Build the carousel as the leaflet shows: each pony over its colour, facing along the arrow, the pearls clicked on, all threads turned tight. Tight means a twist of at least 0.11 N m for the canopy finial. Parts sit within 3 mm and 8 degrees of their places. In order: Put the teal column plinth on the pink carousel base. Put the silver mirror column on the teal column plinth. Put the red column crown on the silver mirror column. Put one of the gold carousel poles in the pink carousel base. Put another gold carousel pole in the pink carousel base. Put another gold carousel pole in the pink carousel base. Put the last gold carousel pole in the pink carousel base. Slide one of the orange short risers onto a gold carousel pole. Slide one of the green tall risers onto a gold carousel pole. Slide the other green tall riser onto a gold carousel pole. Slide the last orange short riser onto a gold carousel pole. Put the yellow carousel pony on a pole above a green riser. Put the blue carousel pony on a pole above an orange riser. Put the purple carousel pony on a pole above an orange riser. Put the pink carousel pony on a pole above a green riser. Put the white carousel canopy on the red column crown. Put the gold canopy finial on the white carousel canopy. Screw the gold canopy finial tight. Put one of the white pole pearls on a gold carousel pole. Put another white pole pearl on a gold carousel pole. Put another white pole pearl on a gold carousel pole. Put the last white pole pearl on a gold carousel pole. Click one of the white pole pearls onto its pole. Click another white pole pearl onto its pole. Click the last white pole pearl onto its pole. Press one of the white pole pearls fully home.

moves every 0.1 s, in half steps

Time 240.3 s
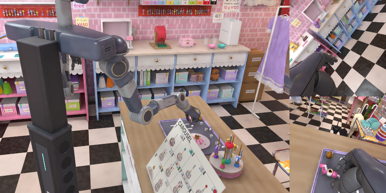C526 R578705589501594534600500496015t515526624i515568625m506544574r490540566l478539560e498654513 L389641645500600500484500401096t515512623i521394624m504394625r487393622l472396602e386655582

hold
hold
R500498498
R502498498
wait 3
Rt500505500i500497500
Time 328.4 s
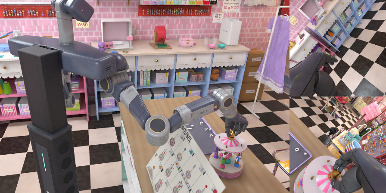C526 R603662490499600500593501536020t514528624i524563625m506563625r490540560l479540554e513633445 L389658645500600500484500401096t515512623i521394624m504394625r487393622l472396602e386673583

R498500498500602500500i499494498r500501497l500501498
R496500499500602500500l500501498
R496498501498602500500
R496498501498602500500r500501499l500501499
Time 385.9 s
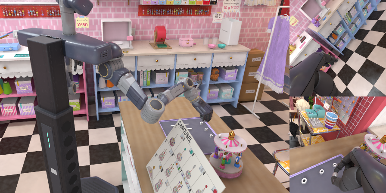C526 R589679548517597520574501433002t515534625i516559626m506543570r490540562l478539556e510638495 L382658686500600500484500401096t515512623i521394624m504394625r487393622l472396602e377673624

R529448417500522500500e499472480
R528450415498522500500e501472482
R528452415498522498500e502472484
R528452413500522498500e502472486
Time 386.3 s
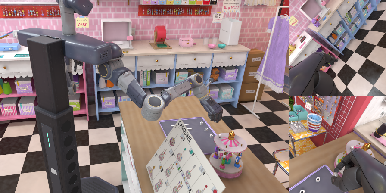C526 R596669529520597516562500421002t515534625i516559626m506543570r490540562l478539556e510631490 L382658686500600500484500401096t515512623i521394624m504394625r487393622l472396602e377673624

R528454413500522500500e505470489
R530460413500522500500e507470493
R530462411500524500500e510470497
R529468409500524498500e510472499
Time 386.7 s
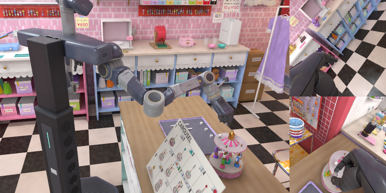C526 R603660509522597513547501412002t515534625i516559626m506543570r490540562l478539556e511625488 L382658686500600500484500401096t515512623i521394624m504394625r487393622l472396602e377673624

R530474411498524498500
R530486413498522500500
R529498419500522500500
R521516432500518498500
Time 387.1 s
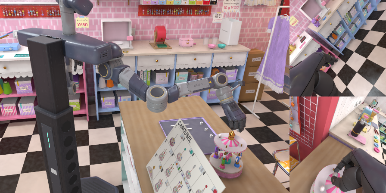C526 R611657490524597508531501405002t515534625i516559626m506543570r490540562l478539556e515620490 L382658686500600500484500401096t515512623i521394624m504394625r487393622l472396602e377673623

R515532451500512498500
R508540471500508500500t501505499m500500499l501501499
R502536488
R497522496
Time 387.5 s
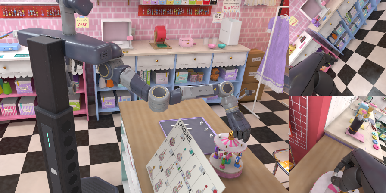C526 R614665482524597507525501403002t516534625i516559626m506544569r490540562l479540556e516622493 L382658686500600500484500401096t515512623i521394624m504394625r487393622l472396602e377673624

R496506499
hold
hold
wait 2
R496502499500500498500
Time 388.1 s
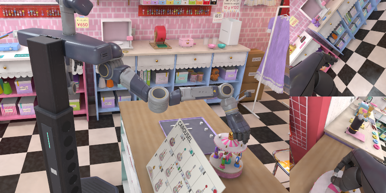C526 R613666482524597507525501403002t516534625i516559626m506544569r490540562l479540555e516623493 L382658686500600500484500401096t515512623i521394624m504394625r487393622l472396602e377673624

R496504499
R496506499
R496506501e500496498
R496506501
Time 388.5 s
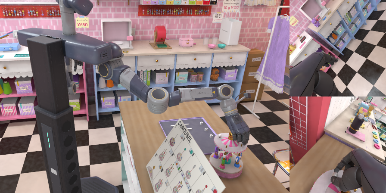C526 R613668482525597507525500403002t516534625i516559626m506544569r490540562l479540555e515623493 L382658686500600500484500401096t515512623i521394624m504394625r487393622l472396602e377673624

R498504498
R498504498
R498504500
R496504501
